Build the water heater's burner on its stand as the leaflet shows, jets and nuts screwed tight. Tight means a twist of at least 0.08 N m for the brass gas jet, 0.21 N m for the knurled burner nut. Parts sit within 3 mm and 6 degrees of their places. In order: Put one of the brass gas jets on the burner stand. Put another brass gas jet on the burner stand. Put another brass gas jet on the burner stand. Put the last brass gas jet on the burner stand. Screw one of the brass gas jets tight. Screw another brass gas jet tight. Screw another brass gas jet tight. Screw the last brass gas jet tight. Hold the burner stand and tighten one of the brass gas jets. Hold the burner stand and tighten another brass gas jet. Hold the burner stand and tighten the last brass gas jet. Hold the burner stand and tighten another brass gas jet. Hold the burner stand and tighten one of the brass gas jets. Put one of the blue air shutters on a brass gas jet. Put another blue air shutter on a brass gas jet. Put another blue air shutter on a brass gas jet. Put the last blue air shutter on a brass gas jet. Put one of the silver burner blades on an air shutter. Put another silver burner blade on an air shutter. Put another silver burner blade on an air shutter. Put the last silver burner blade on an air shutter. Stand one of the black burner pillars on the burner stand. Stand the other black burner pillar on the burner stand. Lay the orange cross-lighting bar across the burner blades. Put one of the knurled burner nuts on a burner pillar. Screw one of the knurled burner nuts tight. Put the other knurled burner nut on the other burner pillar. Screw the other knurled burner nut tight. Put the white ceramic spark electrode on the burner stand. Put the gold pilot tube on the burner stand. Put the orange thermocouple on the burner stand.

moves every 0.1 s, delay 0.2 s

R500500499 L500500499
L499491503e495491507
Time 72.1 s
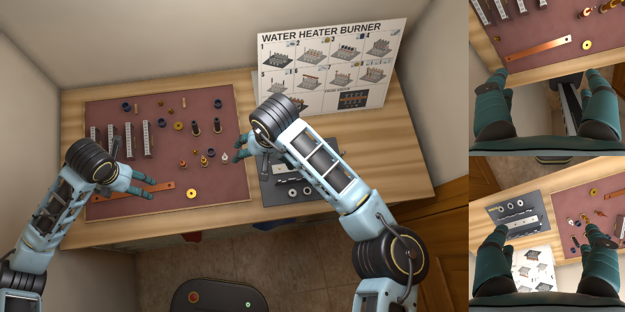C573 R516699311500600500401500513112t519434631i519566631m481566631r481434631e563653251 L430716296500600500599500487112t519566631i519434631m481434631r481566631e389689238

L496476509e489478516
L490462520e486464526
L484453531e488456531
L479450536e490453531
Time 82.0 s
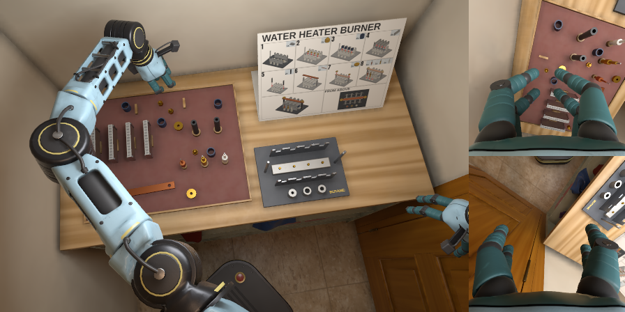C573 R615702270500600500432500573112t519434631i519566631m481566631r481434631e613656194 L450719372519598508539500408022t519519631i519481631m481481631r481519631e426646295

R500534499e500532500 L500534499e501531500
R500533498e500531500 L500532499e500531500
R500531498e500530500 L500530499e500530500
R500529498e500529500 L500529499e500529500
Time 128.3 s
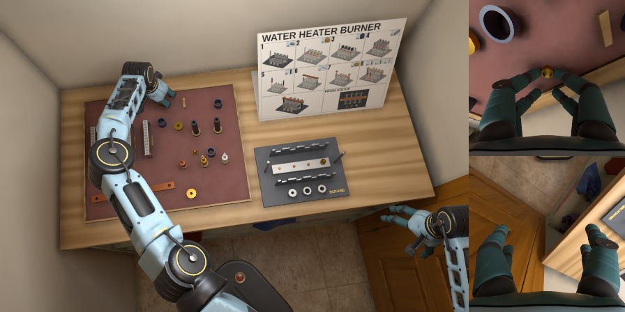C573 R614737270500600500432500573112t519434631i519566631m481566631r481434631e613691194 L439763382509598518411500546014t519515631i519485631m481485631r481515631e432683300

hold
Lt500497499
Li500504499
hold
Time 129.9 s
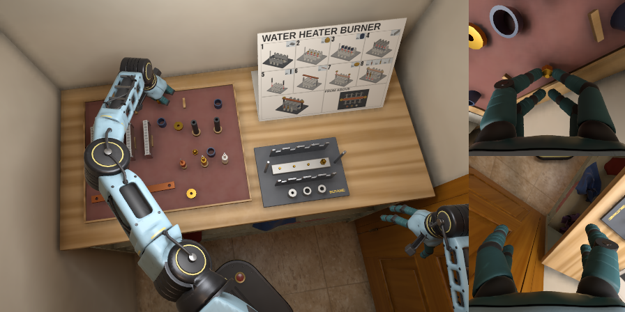C573 R614737270500600500431500573112t519434631i519566631m481566631r481434631e613691194 L440754382509598518411500546012t519514630i519486631m481491629r481509629e429680298

L546443476500511500500t500495498i500508497m500502499r500498499
L563467469500514500500
L574487463500517500500
L580500460499518499500t500495499m500501500r500499500
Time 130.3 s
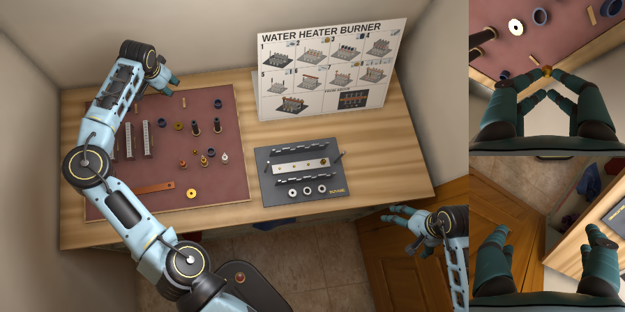C573 R614736270500600500432500573112t519434631i519566631m481566631r481434631e613691194 L449735377511598518415499553011t519514630i519486631m481492628r481508628e425675294

L583506458499519499500
L583508458499519499500
L584509457499519499500
L583509457499519499500
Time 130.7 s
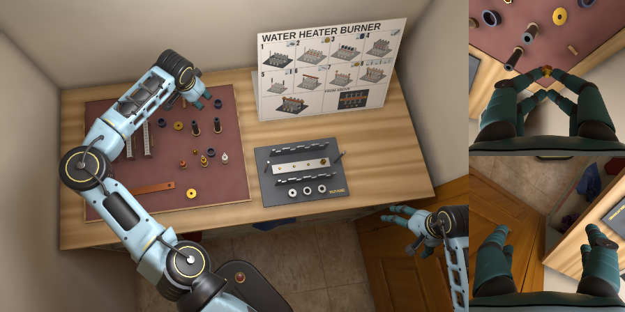C573 R614736270500600500432500573112t519434631i519566631m481566631r481434631e613691194 L478734364514598516429499570011t519514631i519486631m481493628r481508629e425674294

L583508457500519499500
L583508458500519499500t500496499i500507498m500499500r500501500
L582507458500519499500t500497499i500506498
L582508458500519499500t500498499i500505498m500498501r500502501e546523525
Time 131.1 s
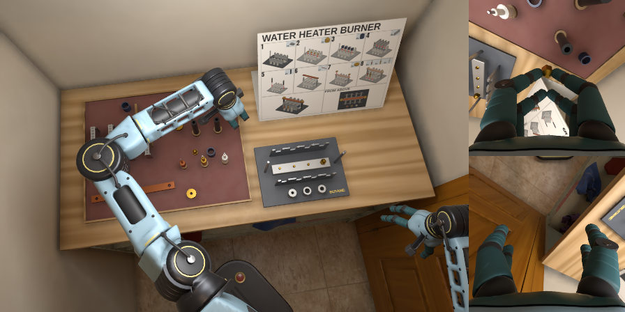C573 R614736270500600500432500573112t519434631i519566631m481566631r481434631e613691194 L502737353516598512443499582011t519514631i519486631m481493629r481508629e431678299

L582508458500519499500e554521524
L582508458500519499500t500497499
L581508458500519499500
L577511459500518499500
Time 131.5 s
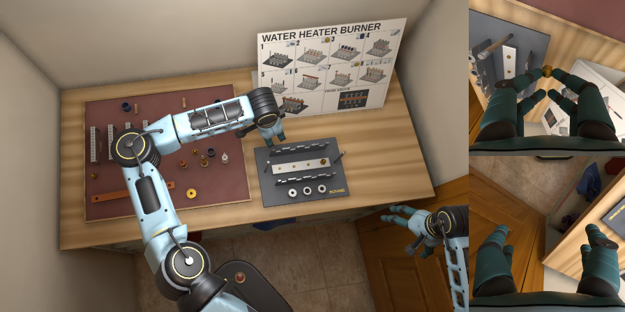C573 R614737270500600500431500573112t519434631i519566631m481566631r481434631e613691194 L532740338519598508464500593012t519515631i519487631m481491629r481509629e450688309

L570516462500516499500t500496499
L553524471500512499500t500495499i500507498m500502499r500498499
L535529480500508499500
L517525490t500494498i500509497m500503499r500497499
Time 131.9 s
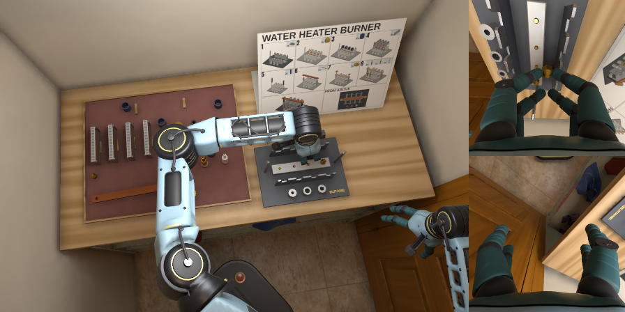C573 R615737270500600500432500573112t519434631i519566631m481566631r481434631e613691194 L556744327520598504482500598012t519514631i519486631m481491629r481509629e470694313

Lt500495499i500508498m500501500r500499500
Lt500497499i500506498m500499501r500501501
Li500505498m500498501r500502501
Lt500498499i500504498m500497501r500503501
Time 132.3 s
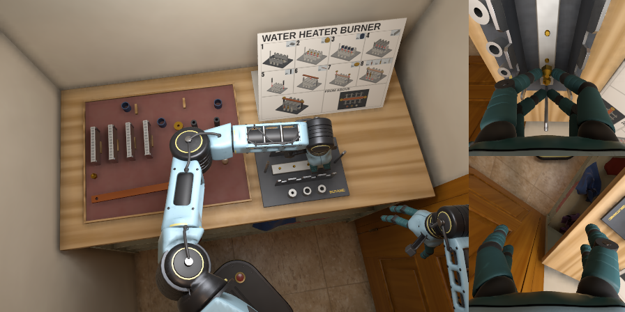C573 R614736270500600500431500573112t519434631i519566631m481566631r481434631e613691194 L561750324521598503486500599011t519514631i519486631m481492629r481508629e474697312

Li500503499m500497501r500503501
L500505499t500499499m500497501r500503501
L500512499
L500518499t500498500i500504499
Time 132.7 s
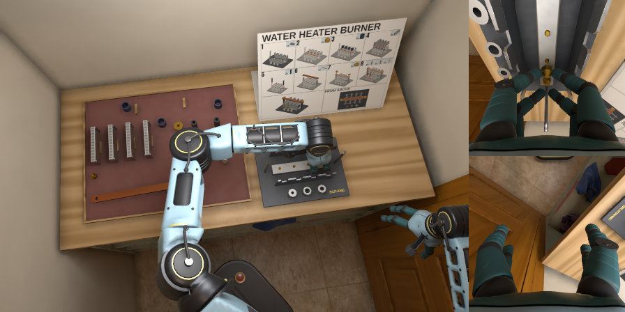C573 R615737270500600500432500573112t519434631i519566631m481566631r481434631e613691194 L561750324521598503486500599012t519514631i519486631m481490630r481511630e473697312

L500520499t500496499i500506498m500502499r500498499
L499516499501500501500
L499510499m500503499r500497499
hold
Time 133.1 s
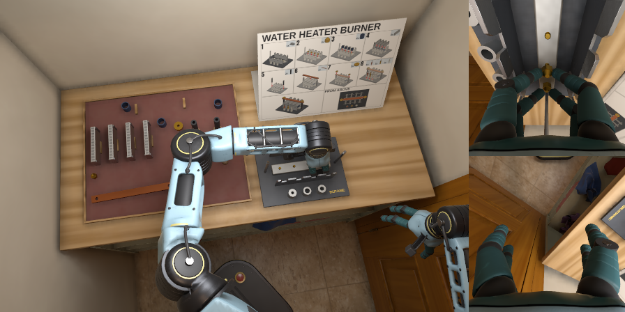C573 R614737270500600500432500573112t519434631i519566631m481566631r481434631e613691194 L561756324521598503486500599012t519514631i519486631m481489630r481511630e474699312

L499502499500500500500
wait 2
Lt500498499i500503499m500499500r500501500
L500501499t500499500i500501500
Lt500501500i500499500
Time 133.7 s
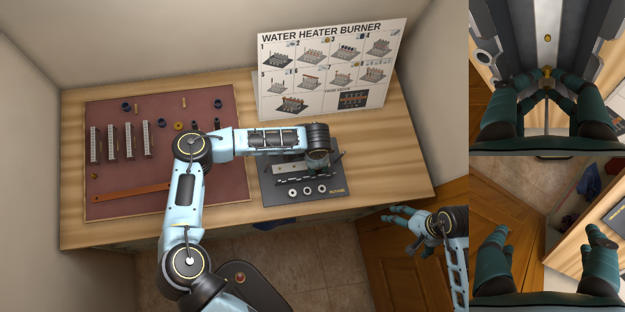C573 R614737270500600500432500573112t519434631i519566631m481566631r481434631e613691194 L561757324520598503486500599012t519515631i519486631m481491629r481509629e474699311

Lt500503500i500497500m500498500r500502500
Lt500502500m500498500r500502500
Li500498500
L499500499
L499494499t500501500i500498500
L499486499
L499482499i500498500
L500482499m500497501r500503501
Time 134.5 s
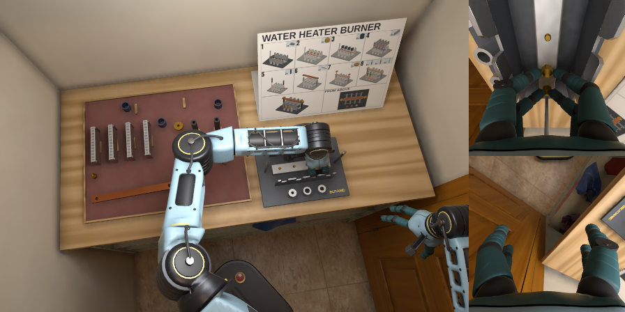C573 R615737270500600500432500573112t519434631i519566631m481566631r481434631e613691194 L561756324520598503486500599016t519517631i519484631m481489629r481511629e474699311

Lm500496501r500504501
L500494500i500501500m500496501r500504501
Li500501500m500497501r500503501
hold
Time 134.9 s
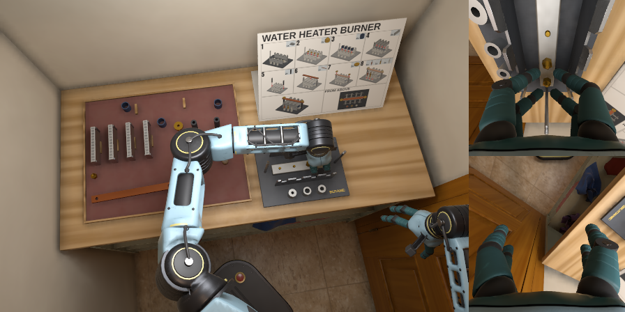C573 R615737270500600500432500573112t519434631i519566631m481566631r481434631e613691194 L561751324520598503486500599018t519517631i519483631m481486630r481514630e474697312

hold
L486489502500489500500t500501500i500499500m500498500r500502500
L472479506500477500500
L456474509500464500500e461484501
L447477511500457500500e456482499
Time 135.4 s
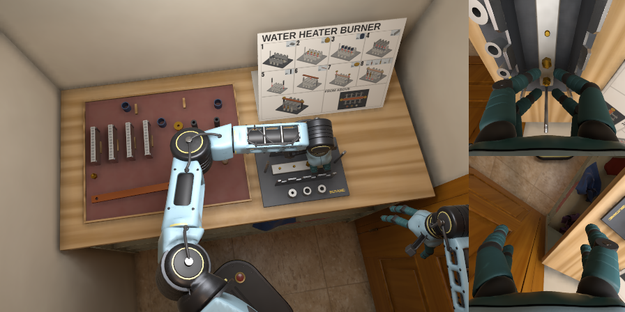C573 R615737270500600500432500573112t519434631i519566631m481566631r481434631e613691194 L560750325520598504484500599017t519517631i519484631m481484631r481516631e473697312

L442482512500453500500
L440486513500451500500
L439488512499450500500
L437489511499450501500
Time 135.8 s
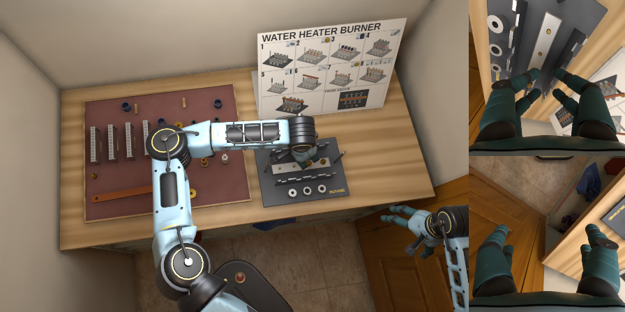C573 R614737270500600500431500573112t519434631i519566631m481566631r481434631e613691194 L545742328517598512444500583019t519518631i519483631m481483631r481518631e460692312

L436491510499450501500
L436491510500450501500
L436493509500450501500
L436493508500450500500
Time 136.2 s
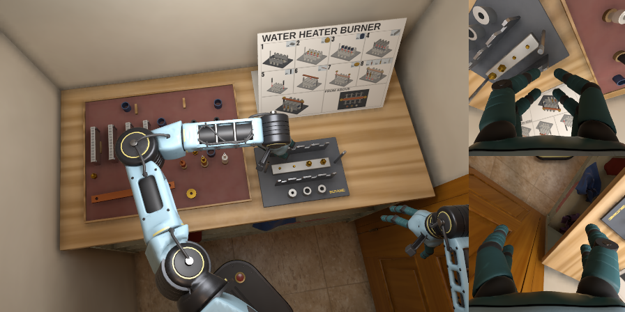C573 R614736270500600500431500573112t519434631i519566631m481566631r481434631e613691194 L522738332508598520406500534019t519518631i519483631m481483631r481518631e442685306

L436493507500450500500
L436495506499450500500
L436498504499450501500
L437501504499450501500
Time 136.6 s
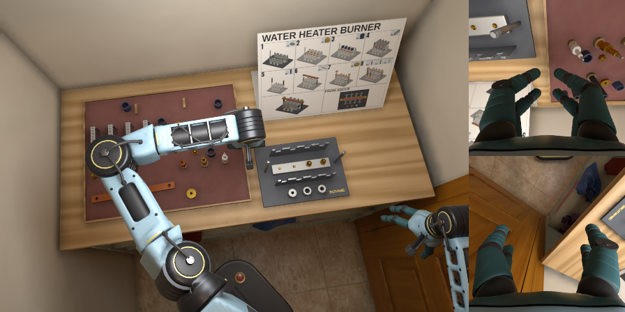C573 R614737270500600500431500573112t519434631i519566631m481566631r481434631e613691194 L502736335496598521402501479019t519518631i519483631m481483631r481518631e430678298

L438506503500451501500
L439513503500451501500e480487477
L442526502500453501500
L448537501500458501500
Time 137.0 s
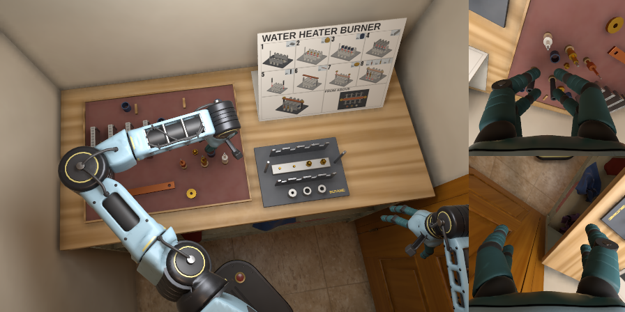C573 R614737270500600500431500573112t519434631i519566631m481566631r481434631e613691194 L481736336486598515428500431019t519518631i519483631m481483631r481518631e422672290

L462545500500469500500
L476543499500481500500
L489531499
hold
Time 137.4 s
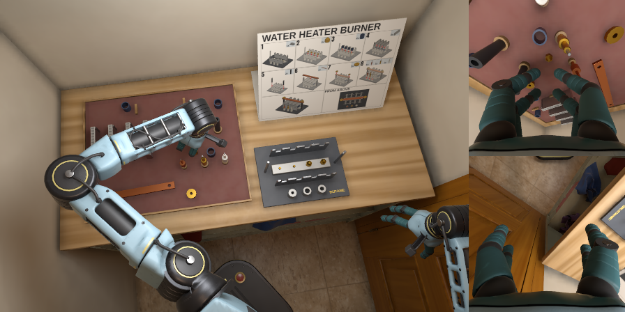C573 R614736270500600500432500573112t519434631i519566631m481566631r481434631e613691194 L465748337481598507465500406019t519518631i519483631m481483631r481518631e420670287

L499506499501499500500
hold
hold
hold
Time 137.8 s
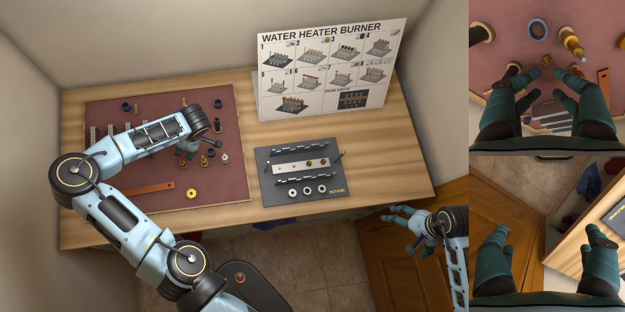C573 R614737270500600500432500573112t519434631i519566631m481566631r481434631e613691194 L464754337480598506470500405019t519518631i519483631m481483631r481518631e420671288

L500511499500504500500
L500522499500507500500
L500529499500507500500
L500527499
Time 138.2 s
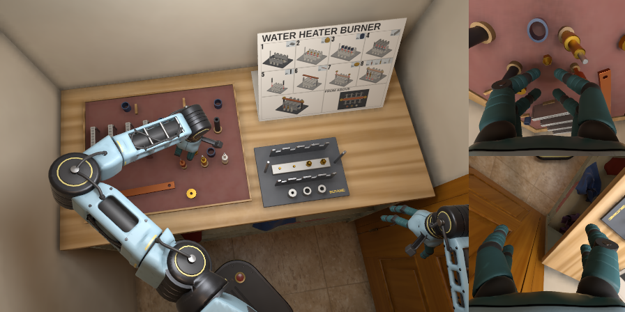C573 R614736270500600500431500573112t519434631i519566631m481566631r481434631e613691194 L464755337480598507468500405019t519518631i519483631m481483631r481518631e420671288

L500518499
hold
hold
Lt500496500i500504500m500504500r500496500
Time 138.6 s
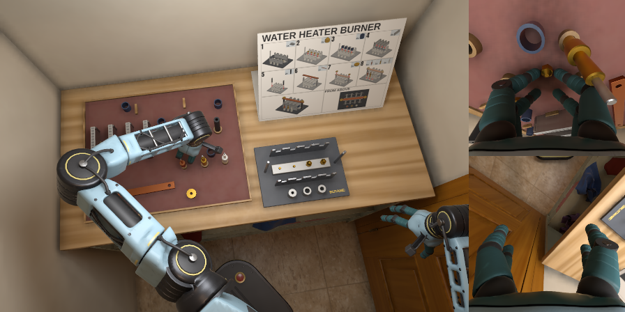C573 R614737270500600500431500573112t519434631i519566631m481566631r481434631e613691194 L464763337481598507464500407019t519518631i519483631m481483631r481518631e422673290

Lt500497499i500505499m500504499r500496499
Lt500497499i500506499m500505499r500495499
Lt500497499i500505498m500504499r500496499
hold
hold
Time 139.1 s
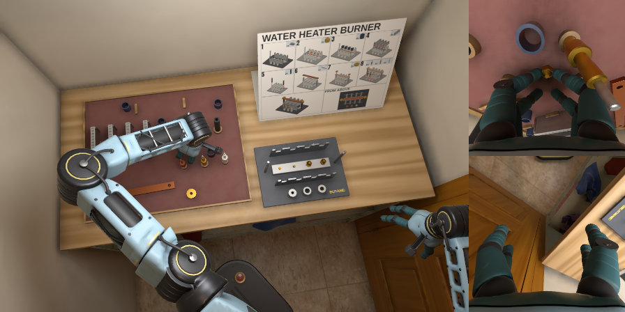C573 R614737270500600500432500573112t519434631i519566631m481566631r481434631e613691194 L464763337481598508464500407013t519515630i519486631m481486630r481514630e422673290

hold
L500482498
L502463498m500501500r500499500
L508440497500499500500
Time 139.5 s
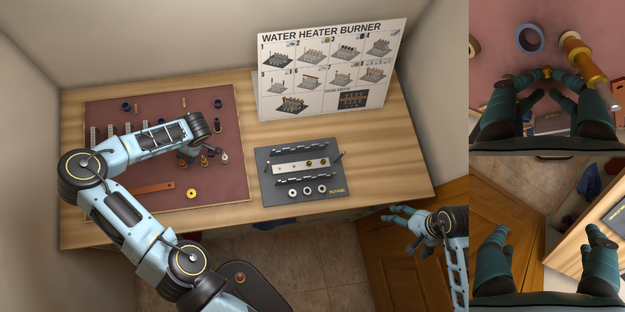C573 R614737270500600500431500573112t519434631i519566631m481566631r481434631e613691194 L464763337481598508464500407012t519515630i519486630m481489630r481512630e422673290

L518429495500497500500
L537434491500493500500t500497499i500504499m500501499r500499499
L555447488500489501500t500496499i500505499m500502499r500498499
L571466484499486501500i500506498m500503499r500497499
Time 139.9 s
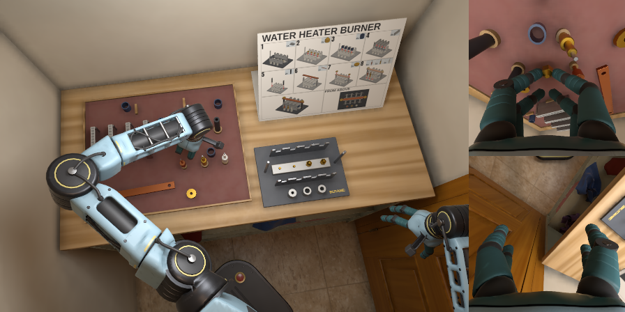C573 R614736270500600500432500573112t519434631i519566631m481566631r481434631e613691194 L467745336481598508465501406012t519515630i519486630m481490630r481511630e420670287

L581479483499484501500t500495499i500507498r500497499
L586487481499484500500i500508497m500502499
L588490480500483500500m500502499r500498499e573537544
L589490480500483500500e577531536
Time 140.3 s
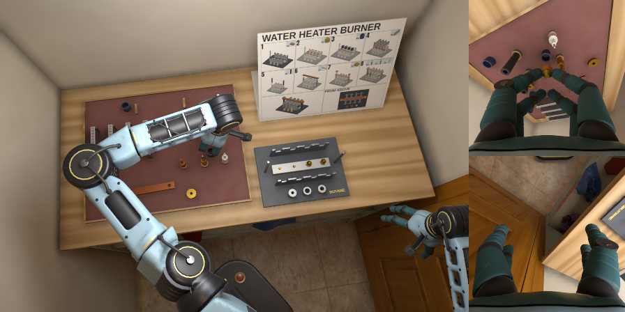C573 R614736270500600500432500573112t519434631i519566631m481566631r481434631e613691194 L486734333479598505477500403011t519514630i519486631m481492629r481508629e428676297

L588491480500483500500e583519529
L587497480500484499500e582505521
L582506480501485499500e575496513
L566527484501488499500e560498506
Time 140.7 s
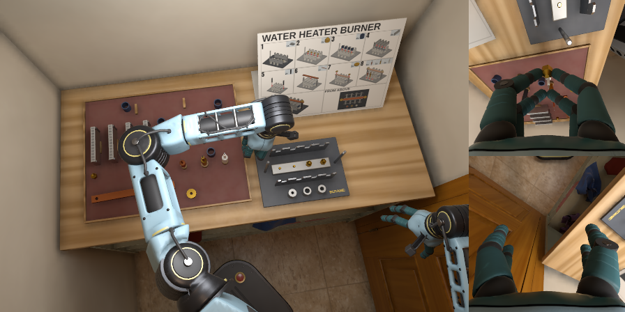C573 R614737270500600500432500573112t519434631i519566631m481566631r481434631e613691194 L518730327479598499499499400011t519514631i519486631m481493628r481507628e459688312

L547547489501491499500
L526557493501495499500
L512554497
L504537498
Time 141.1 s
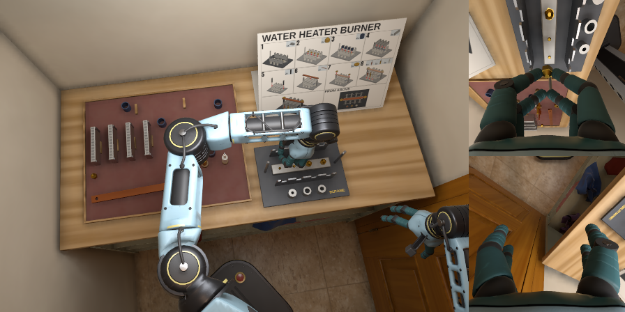C573 R615737270500600500432500573112t519434631i519566631m481566631r481434631e613691194 L538736322478598497511499401011t519514631i519486631m481493628r481507628e474687314

hold
hold
L499503499
hold
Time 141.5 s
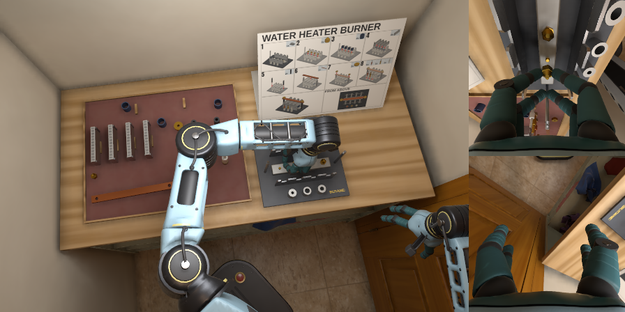C573 R614736270500600500432500573112t519434631i519566631m481566631r481434631e613691194 L541750322479598497514500401011t519514631i519486631m481493628r481507628e477692313

hold
hold
L500508499
L500515499
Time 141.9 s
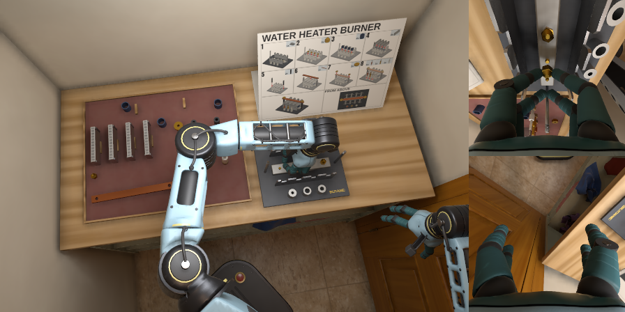C573 R614737270500600500432500573112t519434631i519566631m481566631r481434631e613691194 L541750322479598497513500401011t519514631i519486631m481493628r481507628e477692313

L499520499
L499519499
L499513499
hold
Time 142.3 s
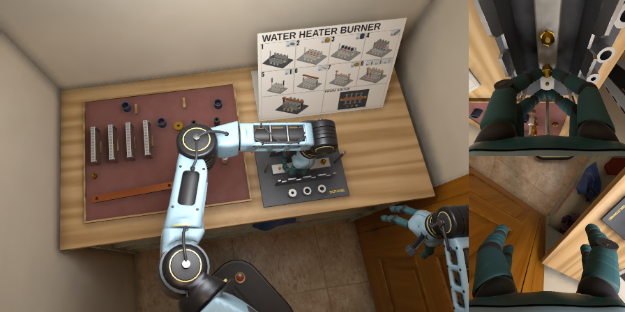C573 R615737270500600500431500573112t519434631i519566631m481566631r481434631e613691194 L541755322479598497513500401011t519514631i519486631m481493628r481507628e477694313

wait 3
Lt500497499i500504499m500501500
Lt500499500i500499500m500499500r500499500
Lt500502500i500498500m500498500r500502500
hold
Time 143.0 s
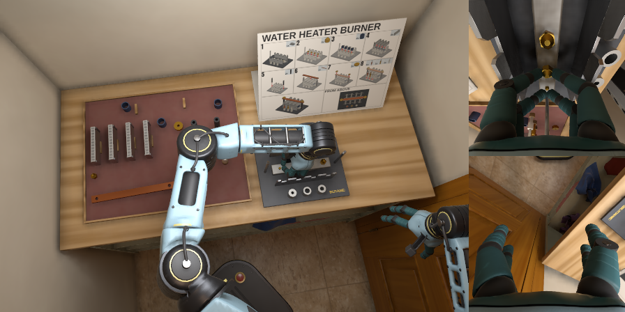C573 R614736270500600500432500573112t519434631i519566631m481566631r481434631e613691194 L541757322479598497513500401013t519515631i519485631m481492628r481508628e477695312

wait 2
L500497499t500501500
L500490499i500498500
L500484499t500501500
L499482499m500497501r500503501
L499485499m500495502r500505502
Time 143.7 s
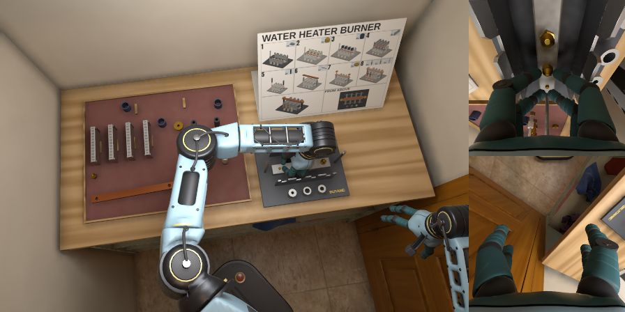C573 R615737270500600500431500573112t519434631i519566631m481566631r481434631e613691194 L541755322479598497513500401016t519516631i519484631m481491628r481509628e477694313

Lm500494502r500505502
Lr500504502
Lm500497501r500503501
Lm500498501
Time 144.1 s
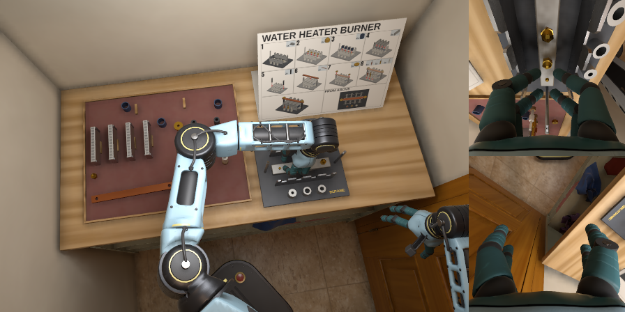C573 R614736270500600500431500573112t519434631i519566631m481566631r481434631e613691194 L541751322480598497513500401017t519517631i519484631m481486630r481514630e477693313

hold
L499497499t500502500i500497500m500496500r500504500
L498479499m500497500
L494458500500501500500t500502500e494482503
L480443504500504498500
L463442507500509497500
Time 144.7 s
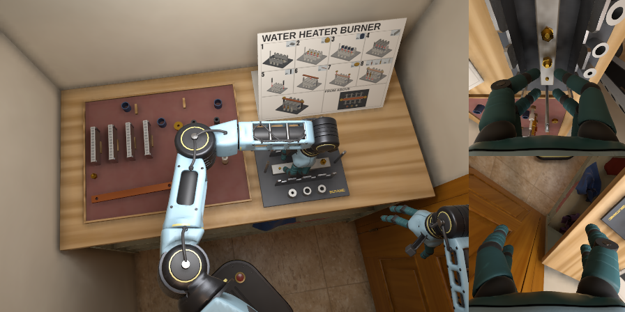C573 R615737270500600500432500573112t519434631i519566631m481566631r481434631e613691194 L541748322479598497513500401020t519518631i519482631m481482631r481518631e476691313

L442461510500513496500
L426483512500517495500
L416500511499519494500
L412508510499519494500
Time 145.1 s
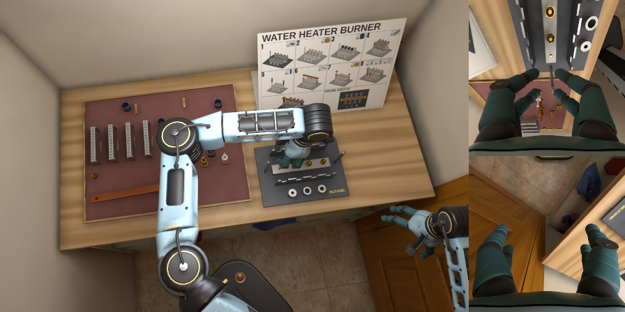C573 R615737270500600500431500573112t519434631i519566631m481566631r481434631e613691194 L532732324483598499506500400022t519519631i519481631m481481631r481519631e466685314

L411510507498519494500
L411510505498519494500
L411510503498519494500e430476438
L411509501498519494500e439478432
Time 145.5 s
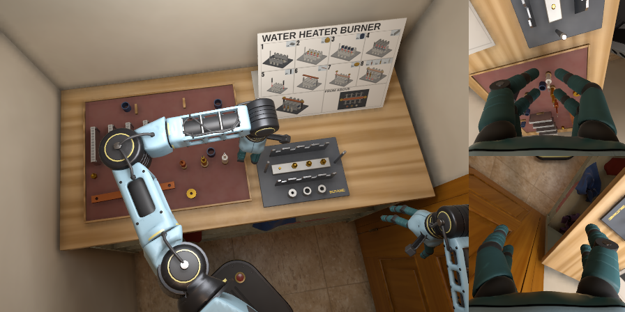C573 R614736270500600500431500573112t519434631i519566631m481566631r481434631e613691194 L505733327490600502485500401022t519519631i519481631m481481631r481519631e437680304

L411510498497518494500e451481431
L411510496497518494500e462485433
L412510494497518495500e470488435
L412510492497519495500e478493441
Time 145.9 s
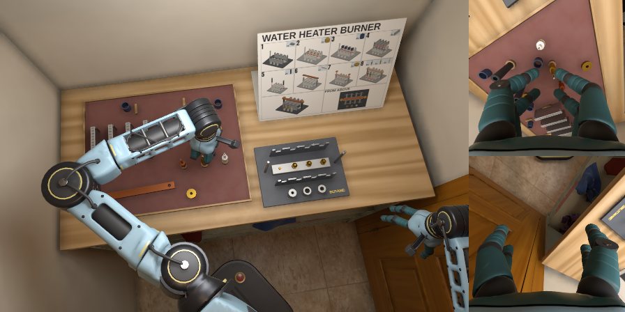C573 R614736270500600500431500573112t519434631i519566631m481566631r481434631e613691194 L473736328499600500462500408022t519519631i519481631m481481631r481519631e413672276

L412510489496519495500
L413510488496519495500
L413510486496518496500
L413510484496518496500e495504471
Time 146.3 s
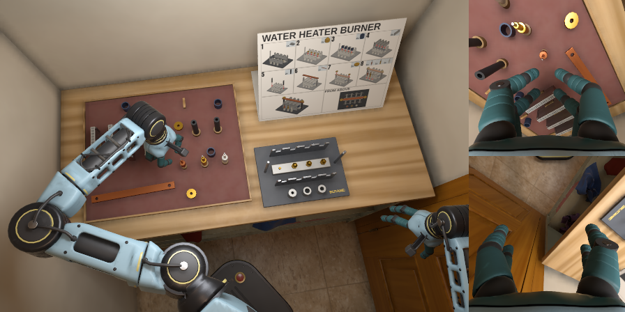C573 R614736270500600500431500573112t519434631i519566631m481566631r481434631e613691194 L448739325505600497446500416022t519519631i519481631m481481631r481519631e408670262

L414510481495518497500
L415511479495519497500
L420515479495518497500
L429520480495516498500
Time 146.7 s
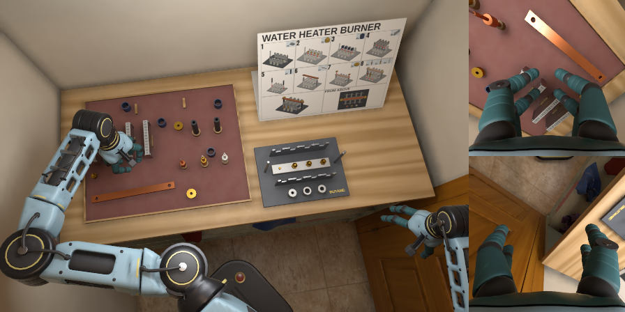C573 R614736270500600500431500573112t519434631i519566631m481566631r481434631e613691194 L416742319510599490428501431022t519519631i519481631m481481631r481519631e406671250

L447526484496512499500
L466530489497508500500
L483524494
hold
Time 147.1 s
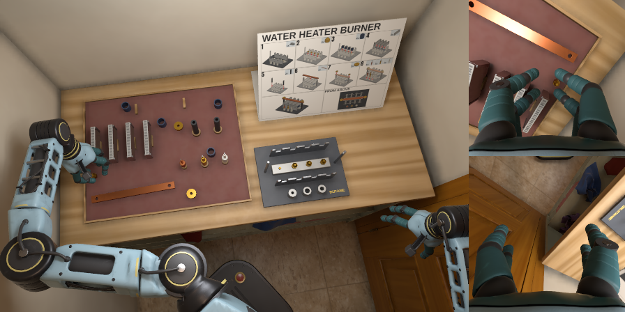C573 R614736270500600500431500573112t519434631i519566631m481566631r481434631e613691194 L396748313512598484418501443022t519519631i519481631m481481631r481519631e405673250

L498505499500501501500
hold
hold
hold
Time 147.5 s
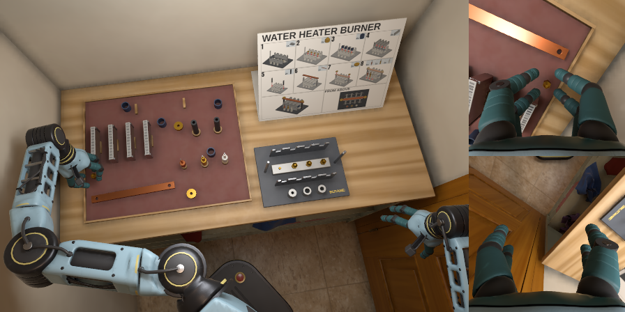C573 R614736270500600500432500573112t519434631i519566631m481566631r481434631e613691194 L392754312511598482416500446022t519519631i519481631m481481631r481519631e405675252

L501512500
L501523500500501500500
L500529500
L500527500
L500518499
